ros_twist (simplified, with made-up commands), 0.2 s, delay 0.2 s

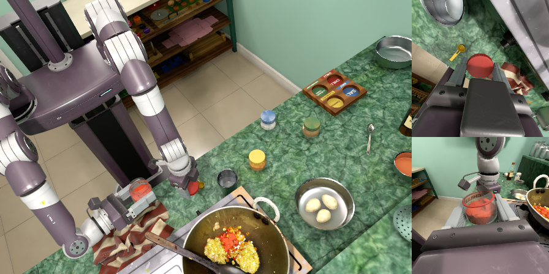R 490 5 256, -16 98 -13, 96 18 21, 63. L 496 131 136, 1 0 -100, 57 -82 1, 57. Base. Camera 1008 33 1050, -56 22 -80, 55 82 -16

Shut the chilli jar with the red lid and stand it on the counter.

right_twist: {linear: {x: -0.007, y: 0.039, z: -0.118}, angular: {x: 0.15, y: 0.43, z: -0.01}}
right_gripper: {position: 0.055}
left_twist: {linear: {x: -0.004, y: -0.004, z: 0.258}, angular: {x: 0.01, y: -0.01, z: 1.67}}
left_gripper: {position: 0.048}
cmd_vel: {linear: {x: 0.000, y: 0.000}, angular: {z: 0.00}}
